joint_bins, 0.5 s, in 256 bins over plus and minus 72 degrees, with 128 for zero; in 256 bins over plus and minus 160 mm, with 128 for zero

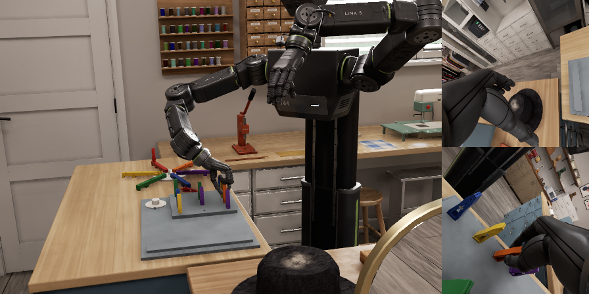R joints 67 46 -93 94 121 -64 -110, 415 -111 61, 7 26 -96, -74 66 12, 4, tips 12 27 104, 13 50 106, 5 37 62, -8 33 55, -18 33 50. L joints 134 47 -117 107 88 -68 60, 538 184 395, 0 0 -100, -100 0 0, 81, tips 13 10 103, 18 -89 104, 3 -90 105, -11 -90 102, -24 -88 86. Torso joints 873. Base. Camera 1495 783 557, -74 -62 -24, -63 77 -4

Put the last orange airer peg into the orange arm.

129 129 129 130 128 127 130 0 129 136 125 130 120 125 128 128 126 128 128 126 128 128 127 128 128 128 128 128 128 128 255 128 128 128 128 128 128 128 128 128 128 128 128 128 128 128 128 128 128 128
